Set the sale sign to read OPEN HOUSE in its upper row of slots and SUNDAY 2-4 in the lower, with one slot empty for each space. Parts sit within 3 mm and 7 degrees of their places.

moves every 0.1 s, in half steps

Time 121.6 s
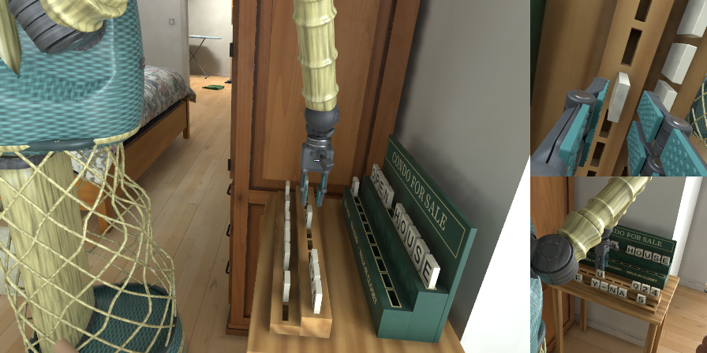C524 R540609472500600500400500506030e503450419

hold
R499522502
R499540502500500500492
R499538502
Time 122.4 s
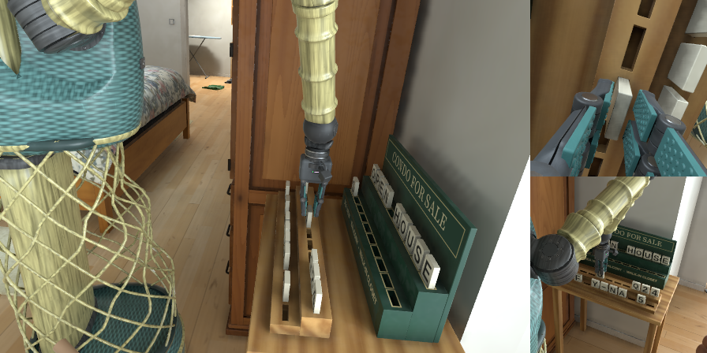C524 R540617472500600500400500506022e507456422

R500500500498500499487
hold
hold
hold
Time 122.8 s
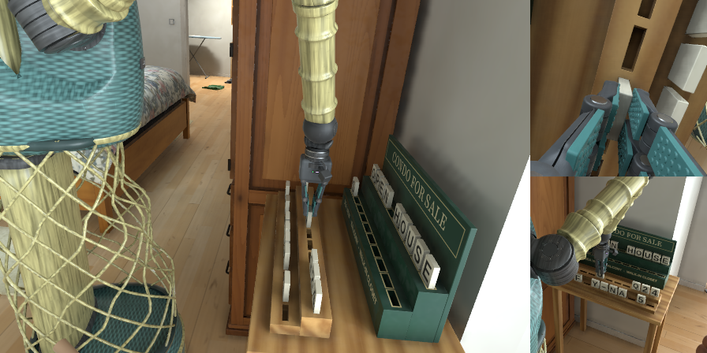C524 R540617472500600499400500506012e507456423

R500496500
R500480500500500500497e492488492
R502462501500500500505e485476486
R506444502e478468475
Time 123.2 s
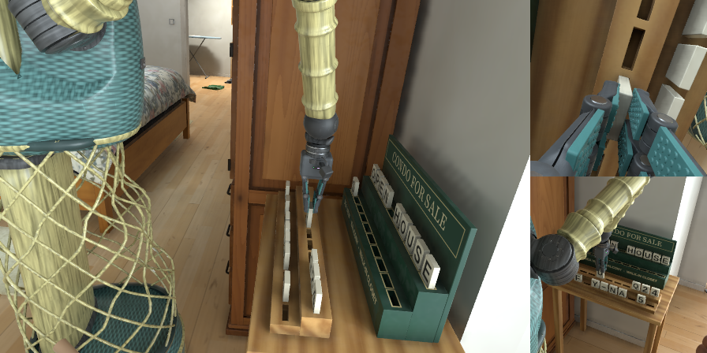C524 R540613472500600499400500506012e505453421

R514432504e474464472
R529430514502500501500e478470475
R544438529e487484486
R552466552504500499500e506506510
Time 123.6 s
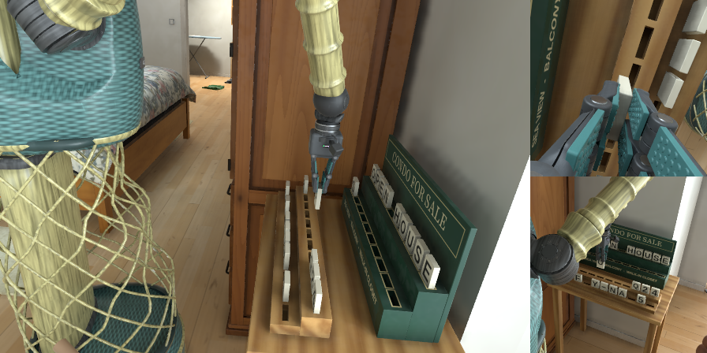C524 R546598475500600501400500506011e501447416

R556492569507500498500
R559508574507500498500
R562512571505500495500
R569516560505500495500
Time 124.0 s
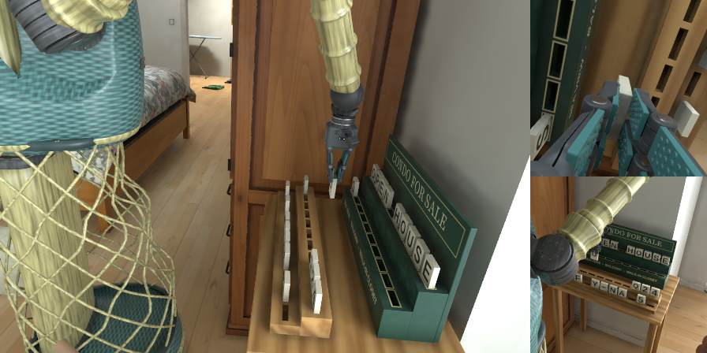C524 R559598490502600505400501506011e506454423

R574518547507500496500e528548528
R573522530
R564522515503500497500
R552518506
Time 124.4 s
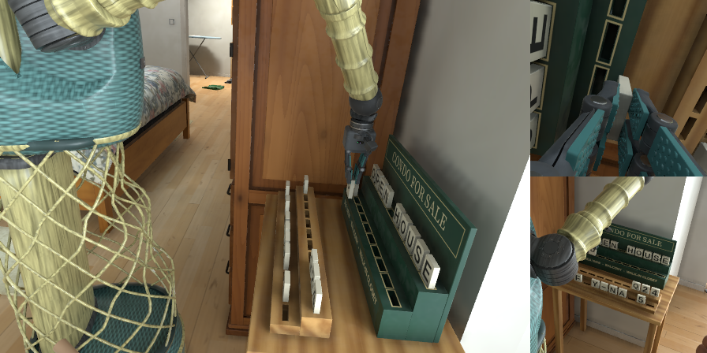C524 R575603497503600508400502506011e512465428

R537512502
R516506500
hold
hold
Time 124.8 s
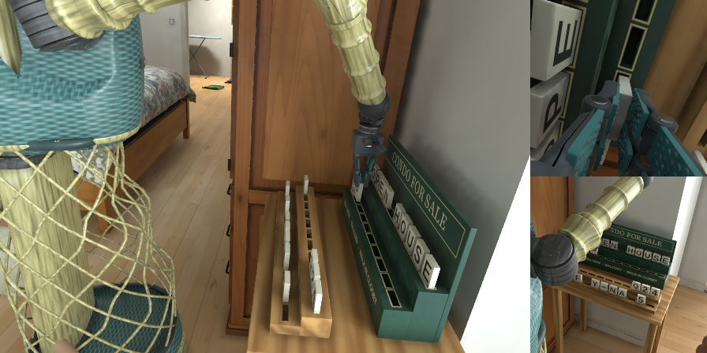C524 R580604498504600508400503506011e513469429

hold
R500500500
R502502501
R501506504
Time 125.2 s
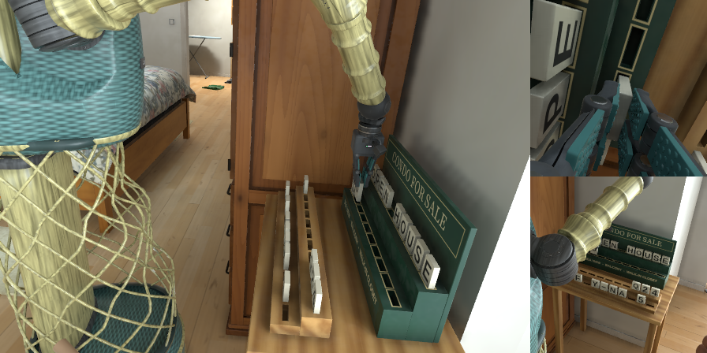C524 R580605498504600508400503506011e513469429

R498508506498500499500
R499510504
R500508500
R501506498
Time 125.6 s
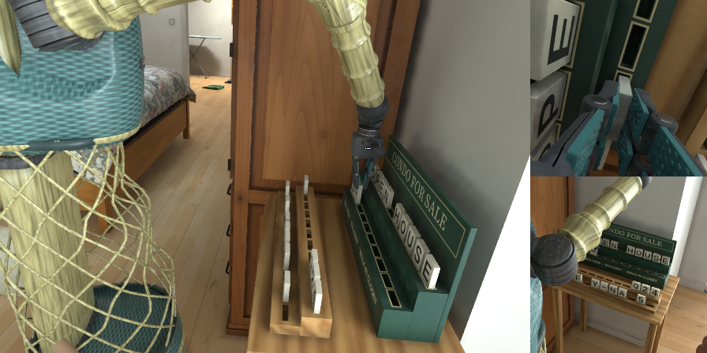C524 R580607498504600507400504506011e514470430

R499504496
R500504500498500501500
R501506504492500500500
R500508506490500499500
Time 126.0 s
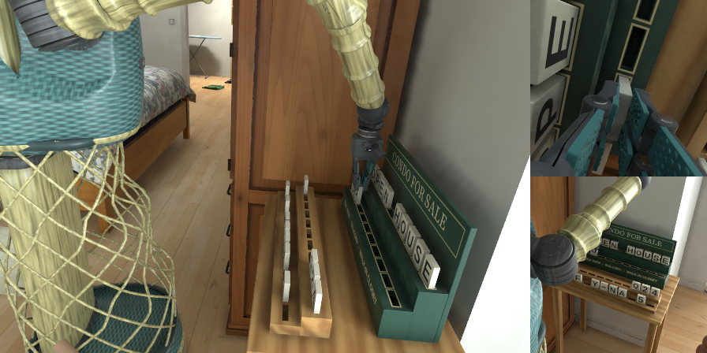C524 R580608498504600505400503506012e515471433

R500506506492500500500
R501506504494500500500
R501508504494500500500
R501508504496500501510
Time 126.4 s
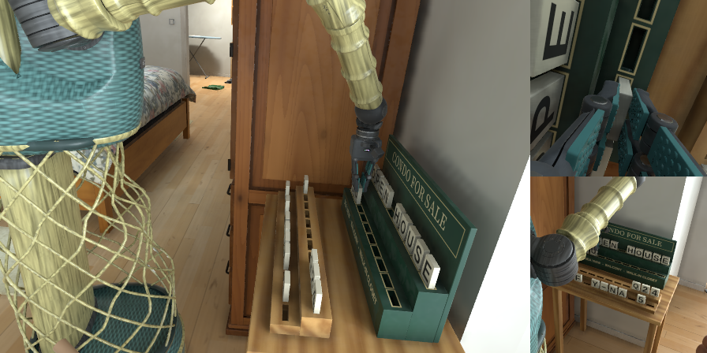C524 R580610499503600499400503506011e516471438

R501506502498500499508
hold
hold
hold
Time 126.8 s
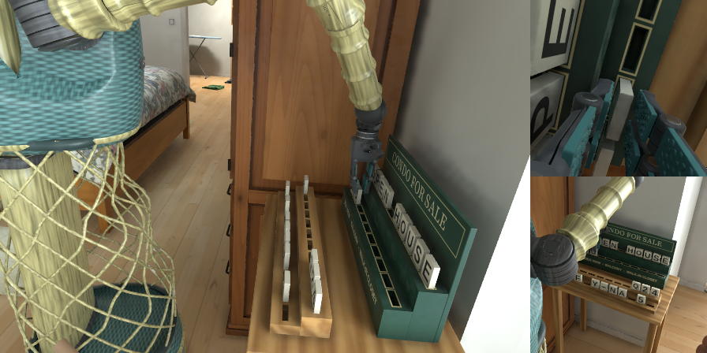C524 R580611499503600499400504506021e516472439

hold
hold
hold
hold
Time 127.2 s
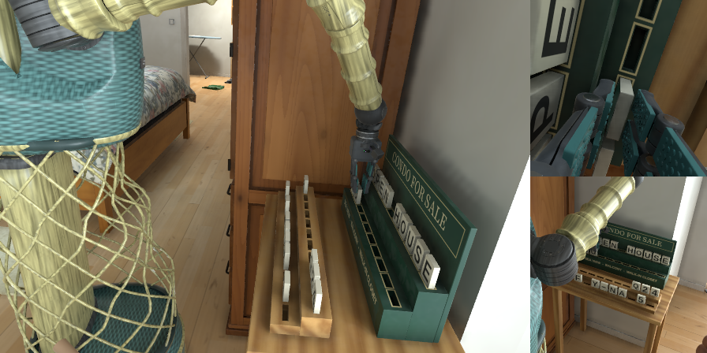C524 R580611500503600499400504506020e516472439

R498480501
R494462498e491470495
R482460483
R462472463499500502510
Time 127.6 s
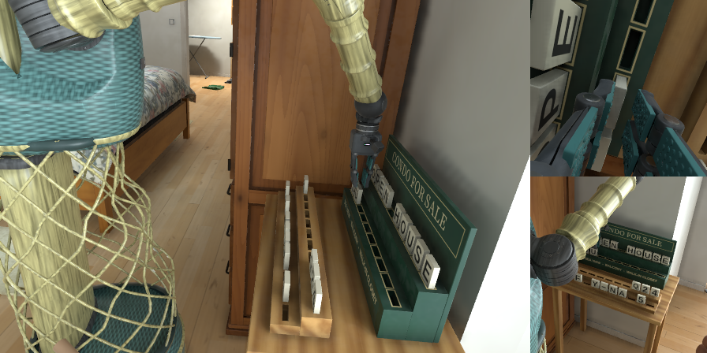C524 R578605498504600498400504506020e514466437

R445486442
R431502425
R425508419501500502500e473464441
R424506421
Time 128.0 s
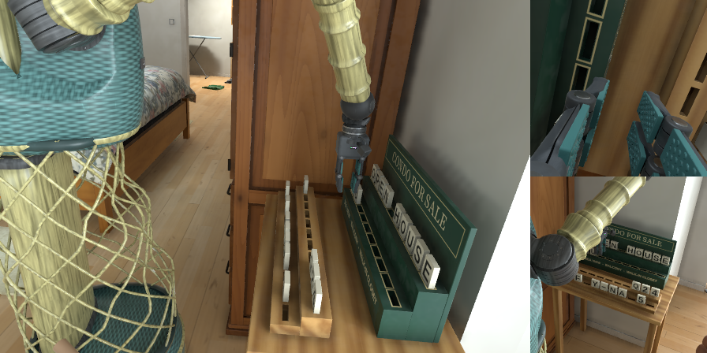C524 R564604483503600499400503506030e508458425

R424506421
R424508421499500504500
R425508419
R426508420e469476448
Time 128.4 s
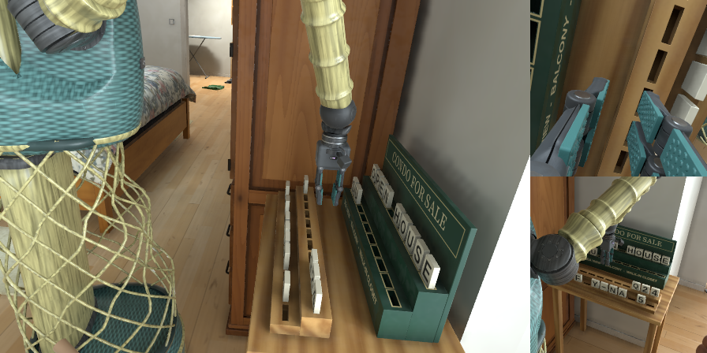C524 R548606465502600500400502505030e501451412

R426508422501500504500e468478452
R425508426e468480456
R430514437e476486467
R438520454
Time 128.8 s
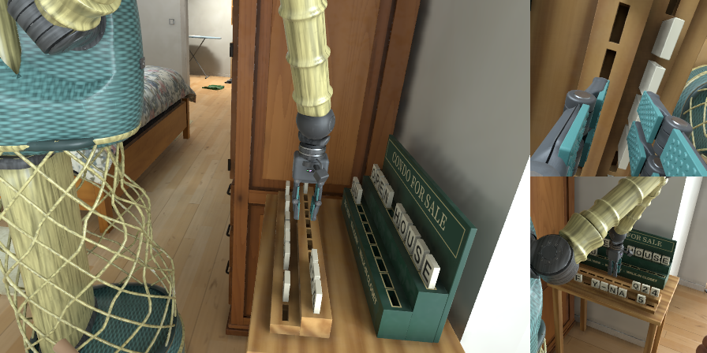C524 R531608449501600500400501505030e495447402

R452524477
R466524495
R482514499
hold
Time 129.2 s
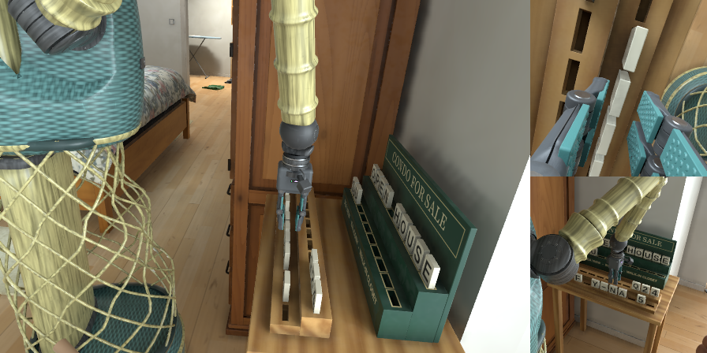C524 R524613446500600500400500505030e496447404

hold
hold
R501532504
R501558504500502500492
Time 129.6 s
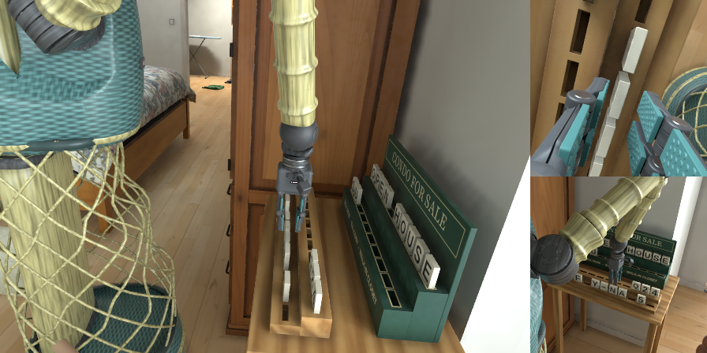C524 R524616446500600500400500505030e497449405

R499552502
R500530500500500500500
R498512499
R498502501
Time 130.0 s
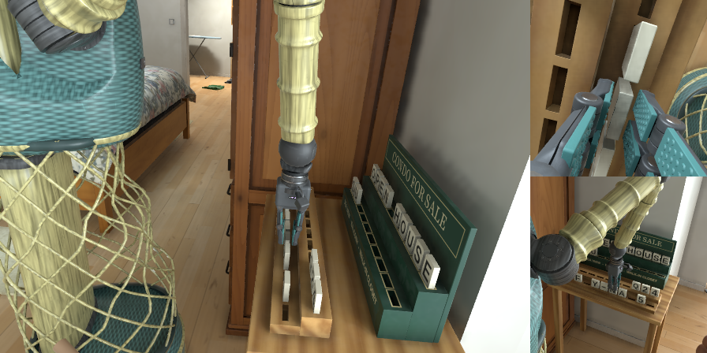C524 R524624446500600500400500506022e502455409

hold
R500498500500500500487
R500498500
hold
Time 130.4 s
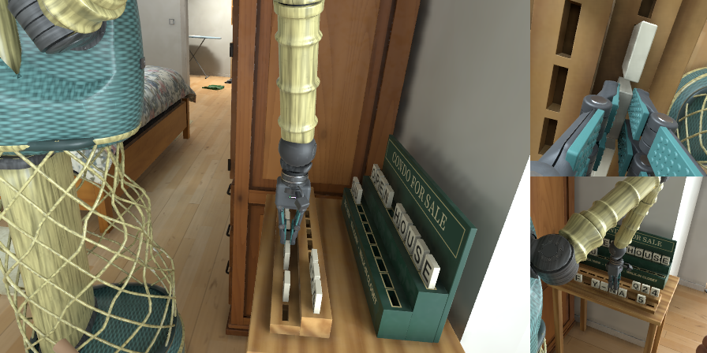C524 R524624446500600500400500506012e501454409

hold
R499496502500500500497
R500480500500500500504e492484500
R500460500e481468493
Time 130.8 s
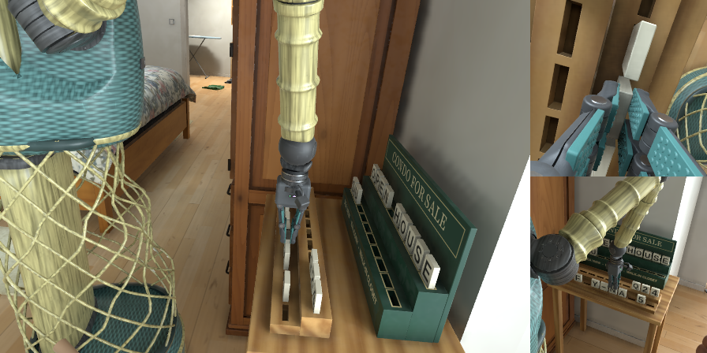C524 R524622446500600500400500506012e501453409

R502440501e468458475
R506424502e457452461
R512412508
R521412514
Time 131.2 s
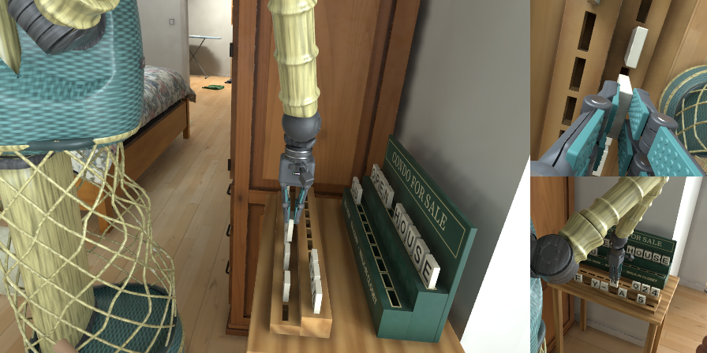C524 R525606447500600500400500506011e492442401

R542436536500500500500
R561466558502500499500
R570492571504500499500e529522531
R571504573505500497500
